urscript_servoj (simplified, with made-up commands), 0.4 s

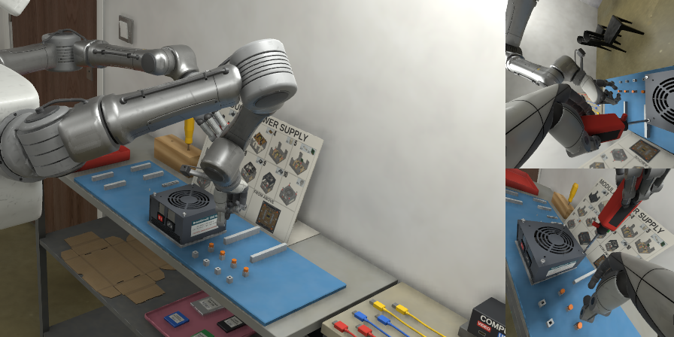R joints 107 59 -126 114 -134 25 -99, 567 -175 120, 0 1 -100, 88 48 0, 6, tips 17 35 122, 18 67 124, 7 47 81, -11 44 71. L joints 77 44 -62 109 94 -46 -63, 637 -66 282, 54 -38 -75, 59 81 2, 36, tips 14 -23 134, 23 -76 136, 6 -75 136, -11 -74 131. Torso joints 780. Base. Camera -435 -1270 922, 64 65 -41, 74 -67 9
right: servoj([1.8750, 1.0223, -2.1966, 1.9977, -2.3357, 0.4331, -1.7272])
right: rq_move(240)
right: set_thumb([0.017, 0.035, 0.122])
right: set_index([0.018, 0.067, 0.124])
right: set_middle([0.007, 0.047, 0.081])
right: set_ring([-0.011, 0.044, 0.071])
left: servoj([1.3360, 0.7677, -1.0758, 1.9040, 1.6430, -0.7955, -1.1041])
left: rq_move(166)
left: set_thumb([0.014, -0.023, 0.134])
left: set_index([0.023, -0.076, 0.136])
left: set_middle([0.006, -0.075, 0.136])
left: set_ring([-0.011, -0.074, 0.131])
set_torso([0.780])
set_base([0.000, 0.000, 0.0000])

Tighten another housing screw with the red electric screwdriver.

right: servoj([1.8757, 1.0229, -2.1966, 1.9987, -2.3356, 0.4336, -1.7272])
right: rq_move(239)
right: set_middle([0.007, 0.047, 0.080])
right: set_ring([-0.011, 0.044, 0.070])
left: servoj([1.3392, 0.7713, -1.0859, 1.9190, 1.6042, -0.7836, -1.0496])
left: rq_move(203)
left: set_thumb([0.011, -0.055, 0.124])
left: set_index([0.023, -0.055, 0.129])
left: set_middle([0.006, -0.063, 0.131])
left: set_ring([-0.011, -0.069, 0.130])
set_base([0.000, 0.000, -0.0004])
